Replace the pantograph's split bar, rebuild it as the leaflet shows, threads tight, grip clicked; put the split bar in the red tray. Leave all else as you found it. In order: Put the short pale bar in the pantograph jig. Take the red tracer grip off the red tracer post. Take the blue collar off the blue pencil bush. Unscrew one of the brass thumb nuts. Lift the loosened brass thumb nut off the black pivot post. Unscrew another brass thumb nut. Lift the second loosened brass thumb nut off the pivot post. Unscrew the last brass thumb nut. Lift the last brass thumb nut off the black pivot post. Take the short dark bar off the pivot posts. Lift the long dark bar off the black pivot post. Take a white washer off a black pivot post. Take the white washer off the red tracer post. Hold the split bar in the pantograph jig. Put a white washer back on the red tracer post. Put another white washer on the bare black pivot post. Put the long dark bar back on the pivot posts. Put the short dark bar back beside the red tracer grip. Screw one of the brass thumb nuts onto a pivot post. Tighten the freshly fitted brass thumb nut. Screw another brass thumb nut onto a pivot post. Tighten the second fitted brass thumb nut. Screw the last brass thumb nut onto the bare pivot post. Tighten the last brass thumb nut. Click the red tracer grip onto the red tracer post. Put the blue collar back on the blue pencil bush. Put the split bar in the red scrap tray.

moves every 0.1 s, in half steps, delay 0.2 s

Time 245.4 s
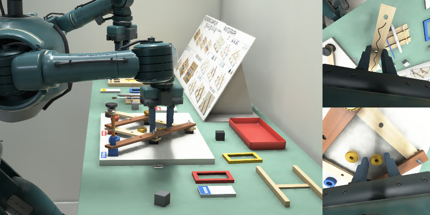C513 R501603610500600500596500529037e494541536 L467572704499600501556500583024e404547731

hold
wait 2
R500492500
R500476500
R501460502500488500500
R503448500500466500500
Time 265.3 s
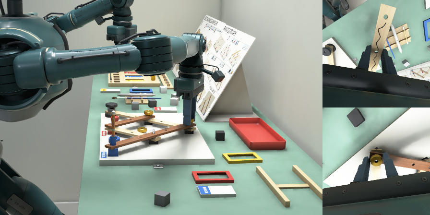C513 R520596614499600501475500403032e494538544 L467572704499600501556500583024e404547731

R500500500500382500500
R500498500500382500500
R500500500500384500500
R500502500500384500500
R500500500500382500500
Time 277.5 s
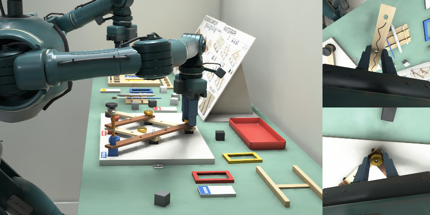C513 R520596614499600500547501412032e494541544 L467572704499600501556500583024e404547731

R500500500500382500500
R500500500500384500500
R500500500500384500500
R500500500500386500500
R500500500500392500500
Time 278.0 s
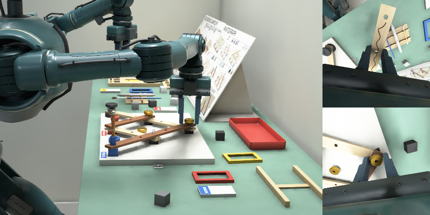C513 R520596614500600500600500502032e494542544 L467572704499600501556500583024e404547731

R500500500500432500500
hold
hold
R501500502500500500500
hold
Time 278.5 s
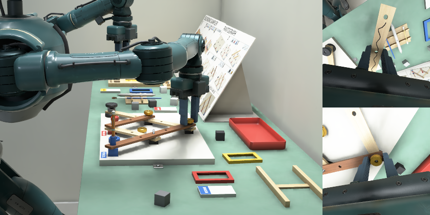C513 R520596614500600500573499569032e494543544 L467572704499600501556500583024e404547731

R500500500
R500500500500506500468
R500500500500530500500
R500500500500554500500
R500500500500568500500
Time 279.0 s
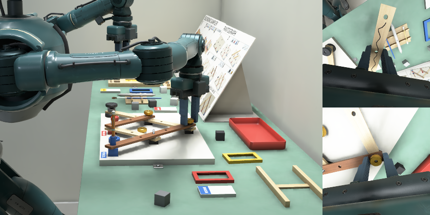C513 R520596614500600500574499568030e494543544 L467572704499600501556500583024e404547731

R500500500500566500500
R500500500500550500500
R500500500500498500500
hold
hold
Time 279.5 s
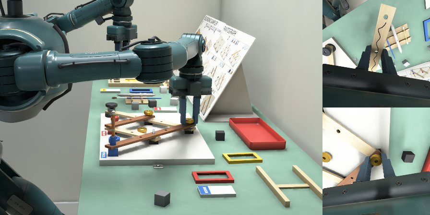C513 R520596614500600500598500522025e494543544 L467572704499600501556500583024e404547731

hold
hold
R500500500500498500513
hold
hold
hold
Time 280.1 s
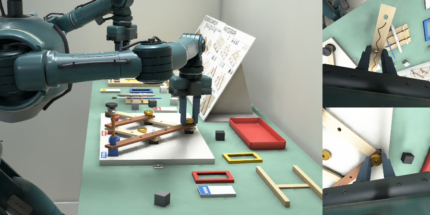C513 R520596614500600500595500530026e494543544 L467572704499600501556500583024e404547731

hold
R500488500
R500472500
R482462497500484500500
R456460495500460500500
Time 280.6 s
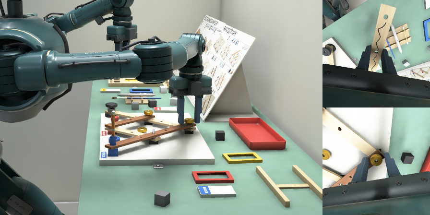C513 R520596614500600500595500530037e494542544 L467572704499600501556500583024e404547731

R439472494500436500500
R432488495500418500500
R431500496500408503500
R434502493500406503500
R432500495500408503500
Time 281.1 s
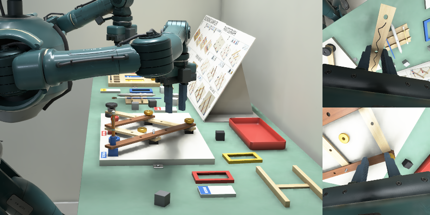C513 R508588613501600500573499569037e494538539 L467572704499600501556500583024e404547731

R432500495500414500500
R444500496500432500500
R456500495500454503500
R472500498500476503500
R489500499500492500500
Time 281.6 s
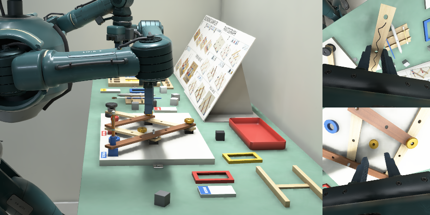C513 R491588611501600500501500600037e494540537 L467572704499600501556500583024e404547731

hold
hold
R501516502
R500534500
R500552500
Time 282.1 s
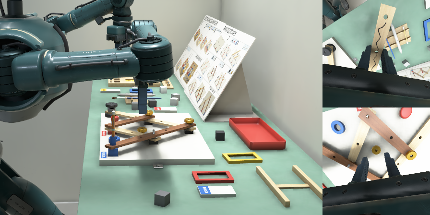C513 R487588611500600500490500600037e494540537 L467572704499600501556500583024e404547731

R502560499
R500552500
R500534500
R500516500500498500500
hold
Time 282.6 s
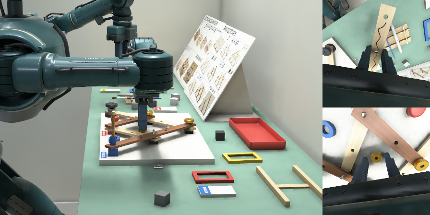C513 R488601611500600500491500600037e495547536 L467572704499600501556500583024e404547731

hold
R500500500
R500500500500500500483
hold
hold
hold
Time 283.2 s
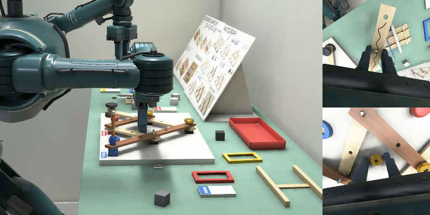C513 R488603611500600500490500599034e495548536 L467572704499600501556500583024e404547731

R500498500
R500484500
R500466500500498500500
R502444496500480500500
R505432488500456500500
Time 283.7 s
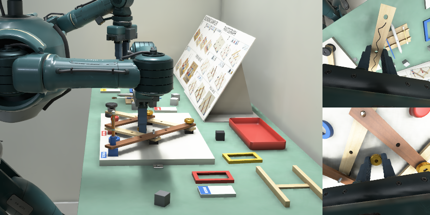C513 R488601611500600500490500599025e495547536 L467572704499600501556500583024e404547731

R512448468500432500500
R519472452500416500500
R521490445500410500500
R520498441498410501500
R522502436498414501500
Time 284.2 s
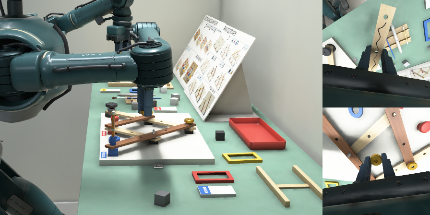C513 R490588604500600501445499583025e494542530 L467572704499600501556500583024e404547731

R522504436500422500500
R515514459500452500500
R507526484
R503520497
R500506500
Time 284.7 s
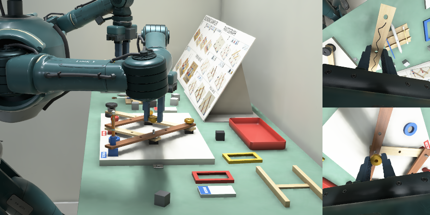C513 R495589589499600501404499528025e491546515 L467572704499600501556500583024e404547731

hold
R500500500
hold
R500504500500498500500
R500508500
R500512500
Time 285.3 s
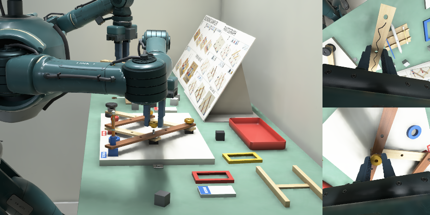C513 R496592589499600500404499528025e491547515 L467572704499600501556500583024e404547731

R500512500
R500510500
R500508500
R500506500
hold
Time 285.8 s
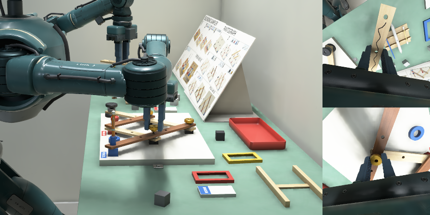C513 R496595589499600500404499527025e491548515 L467572704499600501556500583024e404547731

hold
R500502500500548500500
R500502500499598498500e500494500
R500502500500616500500
R500502500500620500500
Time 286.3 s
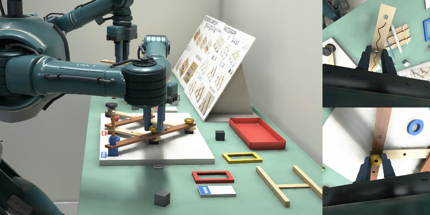C513 R496595589500600500413499549025e491549515 L467572704499600501556500583024e404547731

R500502500500620500500
R500502500500618500500e499490496
R500502500500616500500
R500502500500618500500
R500502500500618500500
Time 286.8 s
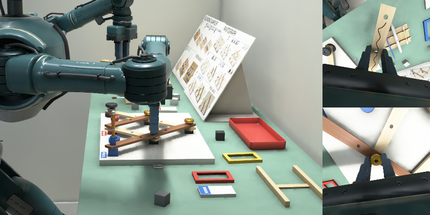C513 R496595589500600500505500600025e491547515 L467572704499600501556500583024e404547731

R500502500500618500500
R500502500500618500500
R500502500500616500500e499492496
R500500500500618500500
R500500500500620500500
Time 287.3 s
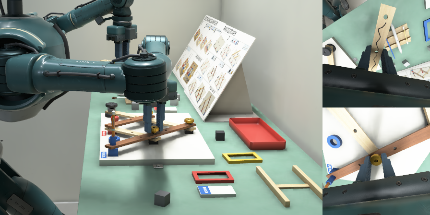C513 R496595589500600500591500541025e491546514 L467572704499600501556500583024e404547731

R500500500500618500500
R500500500500618500500
R500500500499618498500
R500500500499618498500e500488503
R500500500500618500500
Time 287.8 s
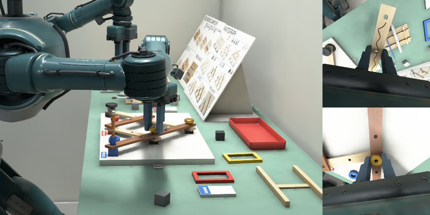C513 R496595589500600500577501436025e491545514 L467572704499600501556500583024e404547731

R500500500500618500500
R500500500500618500500
R500500500500616500500
R500500500500618500500e499488498
R500500500500620500500
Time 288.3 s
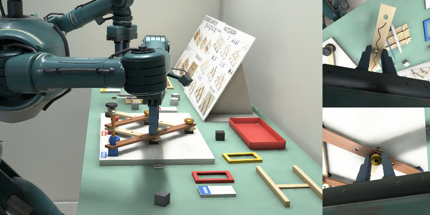C513 R496595589500600500478500402025e490543514 L467572704499600501556500583024e404547731

R500500500500618500500
R500500500500608500500
R500500500500568500500
R500500500500526500500
hold
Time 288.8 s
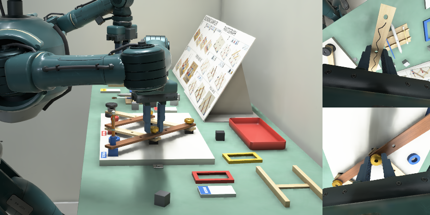C513 R496595589500600500405500470025e490541514 L467572704499600501556500583024e404547731

hold
R500500500500450500510
R500500500500402500507
R500500500500386500500
R500500500500382500500
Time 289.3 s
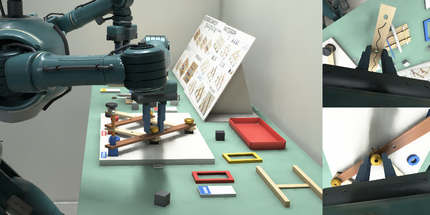C513 R496595589500600500412500452032e490541514 L467572704499600501556500583024e404547731

R500502500500382500500e500500500
R500502500500382500500
R500500500500384500500
R500500500500382500500
R501500502500382500500
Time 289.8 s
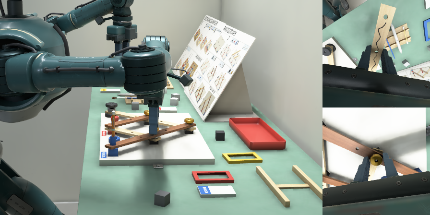C513 R496596589500600500504500400032e490542514 L467572704499600501556500583024e404547731

R500500500500382500500
R500500500500382500500
R500500500500382500500
R500500500500384500500
R500500500500382500500
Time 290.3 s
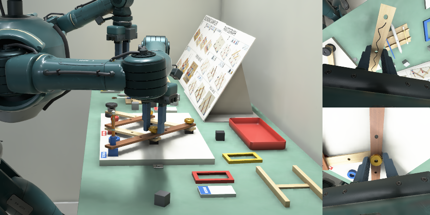C513 R496596589500600500591500458032e491545514 L467572704499600501556500583024e404547731

R500500500500384500500
R500502500500382500500
R500502500500382500500e500500500
R500500500500382500500
R500498500500382500500
